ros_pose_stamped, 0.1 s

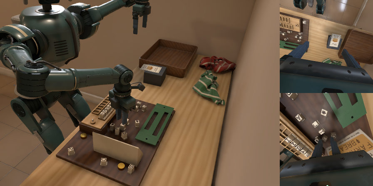R 465 -149 95, 0 0 -100, 92 -40 0, 26. L 356 278 334, 0 0 -100, 0 100 0, 110. Base. Camera 781 -811 715, -29 78 -55, 92 38 6
right_pose: {position: {x: 0.4652, y: -0.1486, z: 0.0947}, orientation: {x: -0.836, y: -0.548, z: 0.001, w: 0.002}}
right_gripper: {position: 0.0257}
left_pose: {position: {x: 0.3557, y: 0.2779, z: 0.3343}, orientation: {x: 0.000, y: 1.000, z: 0.000, w: 0.000}}
left_gripper: {position: 0.1100}
base: {forward: 0.0000, left: 0.0000, turn_left: 0.000}

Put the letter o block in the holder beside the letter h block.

right_pose: {position: {x: 0.4842, y: -0.1656, z: 0.0674}, orientation: {x: -0.860, y: -0.510, z: 0.001, w: 0.000}}
left_pose: {position: {x: 0.3556, y: 0.2779, z: 0.3345}, orientation: {x: 0.000, y: 1.000, z: 0.000, w: 0.000}}
